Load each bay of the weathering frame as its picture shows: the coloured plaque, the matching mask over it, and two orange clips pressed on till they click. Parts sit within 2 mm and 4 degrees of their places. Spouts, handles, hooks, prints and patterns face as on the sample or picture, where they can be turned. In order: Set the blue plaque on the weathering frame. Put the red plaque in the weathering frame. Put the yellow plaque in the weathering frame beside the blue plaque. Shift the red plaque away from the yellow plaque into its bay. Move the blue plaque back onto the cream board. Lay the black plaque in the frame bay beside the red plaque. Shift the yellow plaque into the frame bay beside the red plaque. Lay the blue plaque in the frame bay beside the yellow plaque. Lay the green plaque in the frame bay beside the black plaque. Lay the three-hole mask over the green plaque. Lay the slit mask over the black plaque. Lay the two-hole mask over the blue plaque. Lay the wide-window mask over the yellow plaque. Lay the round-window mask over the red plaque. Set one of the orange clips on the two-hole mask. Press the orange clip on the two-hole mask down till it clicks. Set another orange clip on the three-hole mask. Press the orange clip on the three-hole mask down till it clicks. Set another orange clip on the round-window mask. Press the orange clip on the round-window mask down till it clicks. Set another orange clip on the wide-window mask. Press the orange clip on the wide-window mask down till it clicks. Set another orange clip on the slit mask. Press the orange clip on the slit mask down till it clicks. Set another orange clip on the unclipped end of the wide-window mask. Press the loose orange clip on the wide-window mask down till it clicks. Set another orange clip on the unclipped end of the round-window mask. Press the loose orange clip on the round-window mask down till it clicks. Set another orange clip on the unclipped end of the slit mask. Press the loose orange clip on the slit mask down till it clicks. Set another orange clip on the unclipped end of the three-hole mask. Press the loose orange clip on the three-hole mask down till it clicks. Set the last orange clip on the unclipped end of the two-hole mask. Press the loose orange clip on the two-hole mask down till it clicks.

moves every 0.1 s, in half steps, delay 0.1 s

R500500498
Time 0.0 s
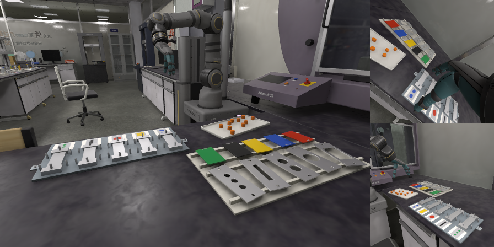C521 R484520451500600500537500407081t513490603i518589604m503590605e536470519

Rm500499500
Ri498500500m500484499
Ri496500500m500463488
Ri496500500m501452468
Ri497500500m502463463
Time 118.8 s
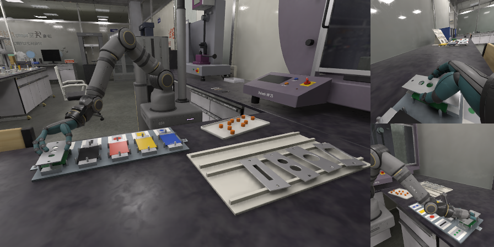C521 R404568377530557424411488456044t512510604i517558604m503574606e435490475

R501506504493500498500t500510499
R501510504t500509499i500502500m500491499
R500510502
R500510500t500510499m500489498
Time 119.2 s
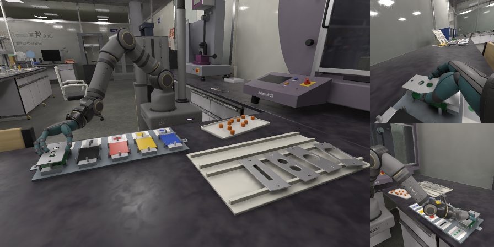C521 R404569378530555422411487456045t512510604i517559604m503574606e434491475

R500510500m501488498
Rt500512499i500499500
Ri500498500
hold
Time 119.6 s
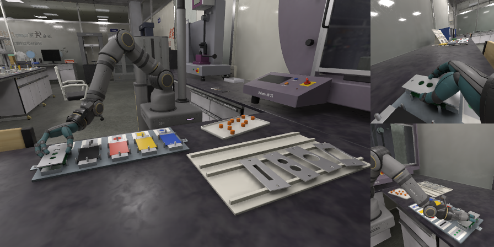C521 R404570378531555422411487456045t512510604i517559604m503574606e433492474

Rm500490499
hold
R502500500t500510499i500501500m500491499
Rt500509499i500502500
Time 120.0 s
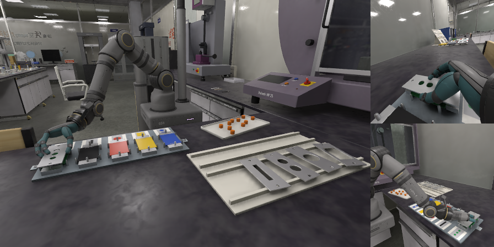C521 R404570378531555422411487456044t513510604i517558604m503574606e433492474

Rt500508500
Rm501489498
Rt500510499
Rt500513499i500498500m501488498
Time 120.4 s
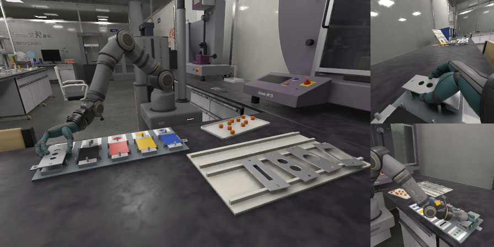C521 R404571378530555422411487456045t512509605i517560604m503574606e433492474

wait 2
R500500498
Rm500490499
R500504498
R500506498t500511499i500501500m500491499
R500510500t500510499i500502500
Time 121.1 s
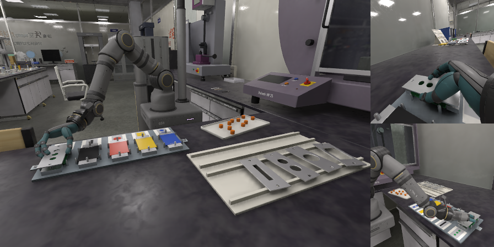C521 R404571378531555422411487456044t513510605i517558604m503574606e433492474

R500514500m501490499
R500514500i500501500m501489498
R500512500t500512499i500499500m501488498
Ri500498500
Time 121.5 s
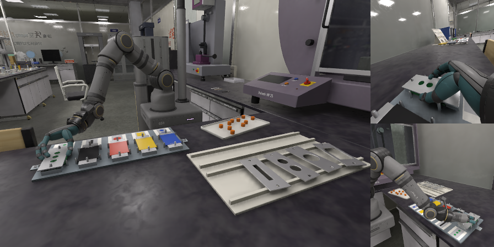C521 R404573378531555422411487456045t513510605i517560604m503574606e433493473

Rt499513498
hold
Rt499512499m501490499
Rt499510499i500501500
Rt499509499i500502500m500491499
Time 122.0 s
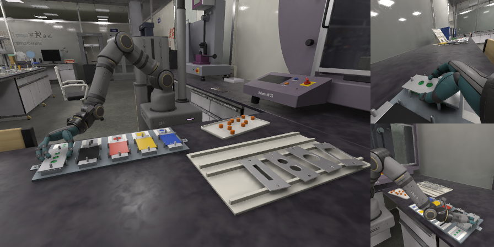C521 R404573378531555422411487456044t513510604i517558604m504574606e432494473

R501502498t499507499m500493499
Rt500502500i500499500m500498500
Rt500499500i500499500m500501500
Rt500499500i500501500m500501500
Rt500498500m500502500
Rt500498500i500503500m500502500
Rt500495500i500508500m500506500
R500498500t500492500i500518501m500509500
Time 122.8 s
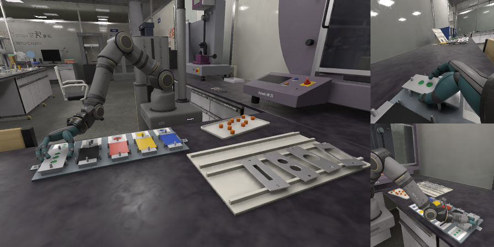C521 R404574377530555422411487456049t513507604i517560605m504576606e432494473

Rm500506500
Ri500511500m500502499
R502496500i500504500m500497500
R512476497m500496500
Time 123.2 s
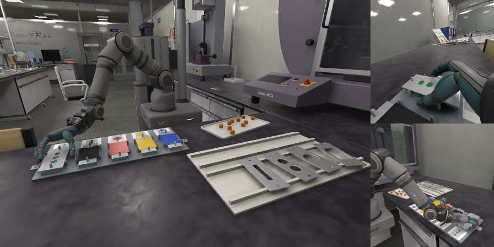C521 R404574377531555422411487456068t513500604i517577606m504584606e432494473

R528454495
R566450490
R603458485500502500500
R632476483
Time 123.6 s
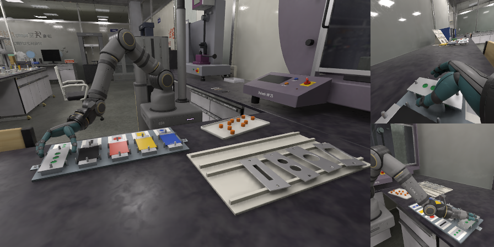C521 R408569377530555422411487456068t513499604i517579606m504580606e436490474

R643486480
R648494481502502500500
R650496480502504500500
R652498480
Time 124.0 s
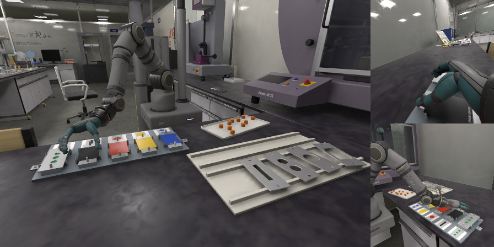C521 R429565374530555422411487457068t513499604i517579606m504580606e447485472

R650500480
R650500480502502501500
R650500480502504501500
R650500480
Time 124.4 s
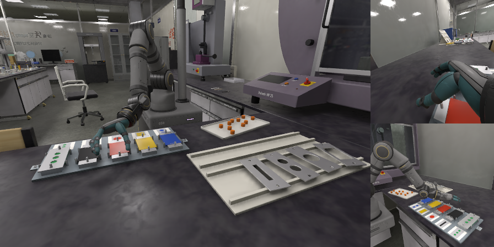C521 R452565371528555422410487459068t513499604i517579606m504580606e458484468

R650500480
R650500480502504500500
R650498482e552526469
R650500482
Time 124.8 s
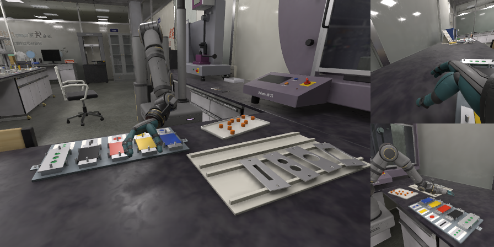C521 R476565367527556421409487460068t513499604i517579606m504580606e468486464

R650498482502502500500
R650498480
R650498480500504500500
R648498481500504500500
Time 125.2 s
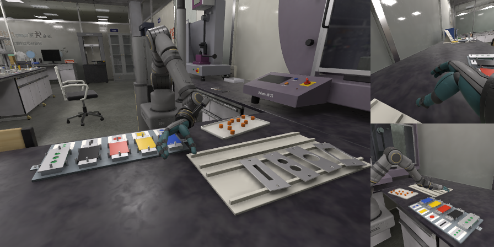C521 R500565364526557422409488461068t513499604i517579606m504580606e476491459

R648500481
R648500481502502500500
R648500481502502500500
R646502481
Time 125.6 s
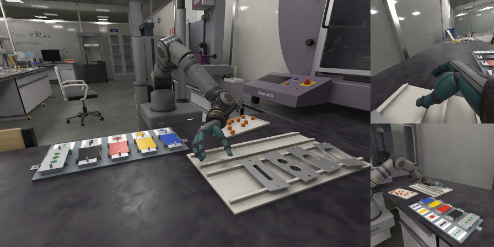C521 R523565361524557421408488463068t513499604i517579606m504580606e488500454

R638504483500502500500
R610510488500502500500
R578516491
R544520494
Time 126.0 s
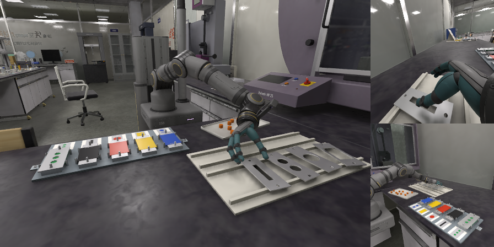C521 R545566358523558422407488464068t513499604i517579606m504580606e502516453

R520520497
hold
hold
R500502498
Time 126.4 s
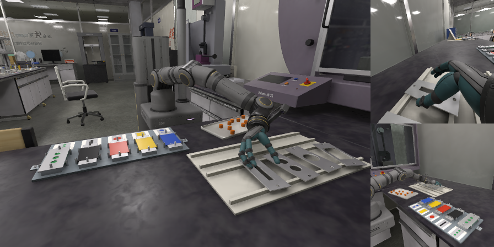C521 R551569358522558421407488465068t513499604i517579606m504580606e507523454

hold
hold
hold
hold
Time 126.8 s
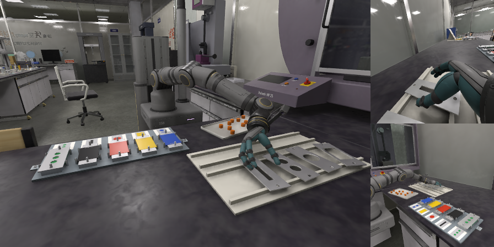C521 R551569358523557421407488465068t513499604i517579606m504580606e507524454

hold
hold
hold
R498498500
R496498499
hold
R496498499
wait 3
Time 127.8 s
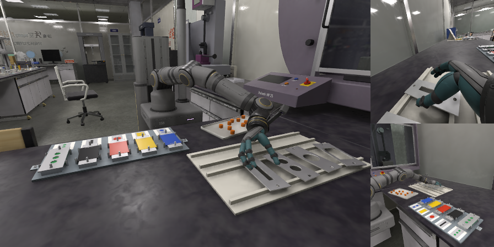C521 R551569358523557421407488465068t513499604i517579606m504580606e507523453

R498512500
R496524501500502498500
R496530501
R498526499
R498518499
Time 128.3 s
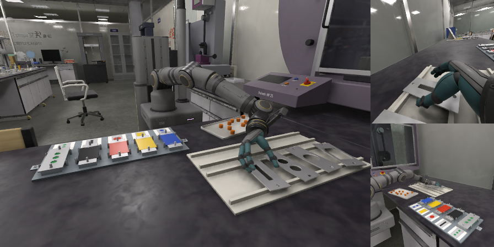C521 R550572358522557421407488465068t513499604i517579606m504580606e507525453

hold
hold
hold
hold
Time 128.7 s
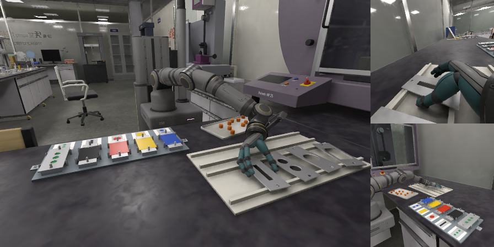C521 R550574357522557421407488465068t513499604i517579606m504580606e508527453

Rt500506500i500496500m500495500
Rt500512500i500490500m500489500
Rt500512500i500490500m500488500
Rt500503500i501500500m500500499
Rt500506500i501500500m500500499
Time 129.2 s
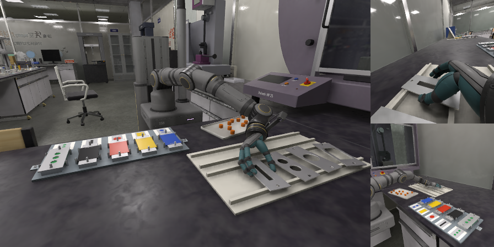C521 R550574357522557421407488465052t513507604i517570606m503572606e508527453

Rt500511500i500497500m500498499
Rt500512500i500494500m500495500
Rt500512499i499492499m500491499
R494484501t500512498i500494499m500489499
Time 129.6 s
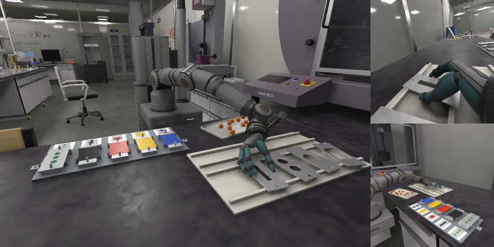C521 R550574357522557421407488465048t513511605i518567606m503576605e508527453

R484460504i500495499m500487499
R457442508500498500500i500497500
R418444518t499512499i500498500
R381458527500496500500
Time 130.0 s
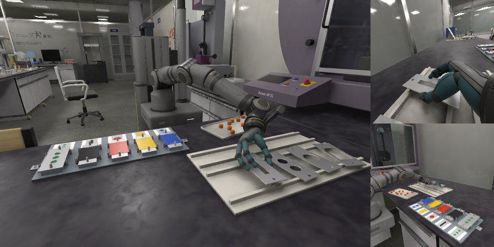C521 R547569358523557421407488465045t514511604i518562605m502575606e505521453

R358476532
R348490535e402398520
R344496536502498501500
R344498536502498501500
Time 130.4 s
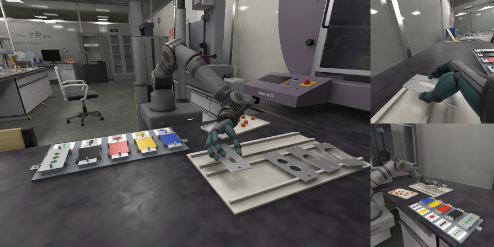C521 R526565363524557421408488463044t513511605i518561605m502575606e491502454

R346498535502496500500
R346498535t498511499m502489499
R346498535502498500500
R346498535502498501500i500501500
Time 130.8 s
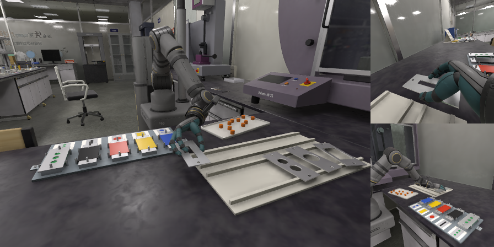C521 R502564368526557422409488461045t513511605i518561605m503575606e478490460

R346498535500498502500t499512498m500488498
R348500535500496500500t500513498i500499500
R348500535i500499500m500487498
R348498535502498500500
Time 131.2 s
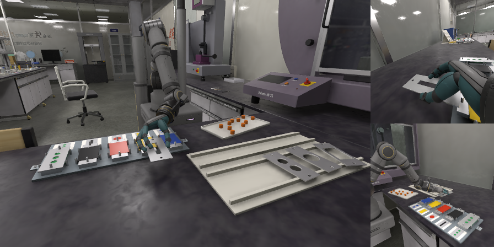C521 R478564373527557422409488459045t512511605i518561605m503575606e470483467

R348498535502498501500m501488499
R348498535t500512499m501489499
R348500535500496502500
R350500534500496500500e437496530
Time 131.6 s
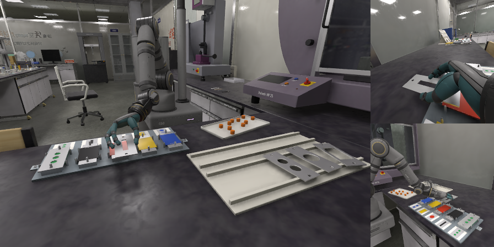C521 R454564379528557423410488458044t512511605i518561605m503575606e462480473

R352502534500496500500
R367506530
R395514523500498500500
R430520517t501511499i500501500m500488498
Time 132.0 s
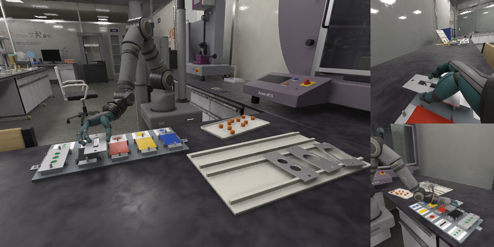C521 R432564384529557424411488457044t512511605i518561605m503575606e452480477

R461522509
R484518504
hold
R500506500t499513499i500499500
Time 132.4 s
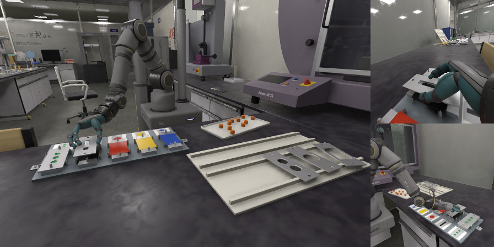C521 R425567386530557424411488456045t513511605i518561605m503575606e447482477

Rt499513498m501488498
hold
hold
Rt499512498i500501500m501490499
